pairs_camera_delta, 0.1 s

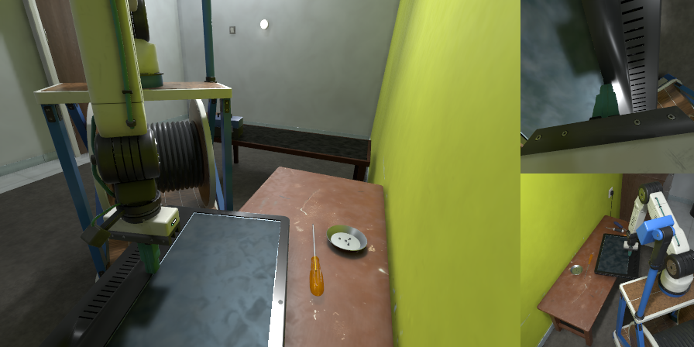R -207 176 478, -3 91 42, -99 -8 11, 0. Camera 426, 2 -91 -42

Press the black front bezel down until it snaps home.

position x=-3 y=-8 z=-3 rotation rx=-0.1 ry=+0.0 rz=+0.0 grip=+40
